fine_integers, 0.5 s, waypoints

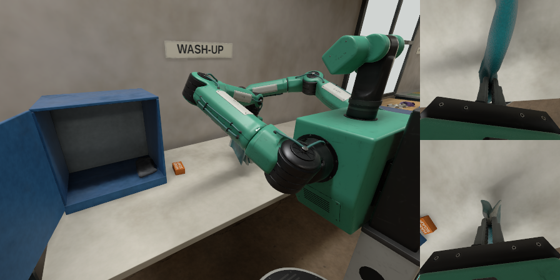R 711 -68 210, 2 6 -100, -29 -95 -6, 9. L 537 -12 207, 2 6 -100, -30 -95 -6, 8. Base. Camera -207 656 607, 80 -47 -38, -51 -86 0
71063,-6785,20969,-30443,4551,-151,923,53704,-1161,20744,-30438,4659,-179,806,0,0,0

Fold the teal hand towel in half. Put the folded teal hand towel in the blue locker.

73521,-7868,21354,-28112,9607,-849,441,59747,3734,21283,-28066,9618,-913,433,-3,-3,-1
